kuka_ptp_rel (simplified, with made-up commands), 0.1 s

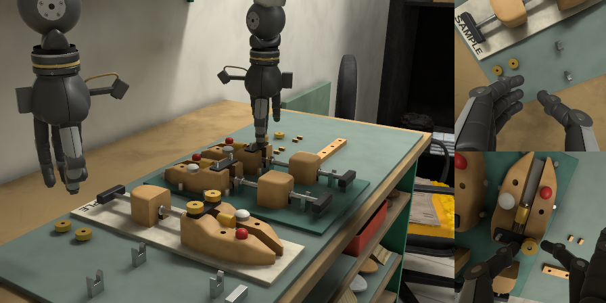R joints 106 18 -127 95 -56 12 -127, 542 -112 987, 0 1 -100, 39 -92 -1, 31, tips 0 -25 145, 23 101 131, 0 23 147, -23 99 132. L joints 105 44 -118 81 -74 13 98, 596 351 1038, 0 0 -100, -88 47 0, 20, tips 0 19 145, 23 -18 147, 0 -18 147, -23 -18 147. Torso joints 850. Base. Camera 52 790 1320, 51 -79 -34, -84 -54 1

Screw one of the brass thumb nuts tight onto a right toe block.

R: PTP_REL {A1 -0.07, A2 0.01, A3 0.15, A4 0.04, A5 -0.16, A6 -0.06, A7 0.71}
R: GRIP(23.3)
R: SET_thumb({thumb_x 0.0, thumb_y 2.8, thumb_z 0.0})
R: SET_middle({middle_x 0.0, middle_y -2.6, middle_z 0.0})
L: GRIP(19.4)
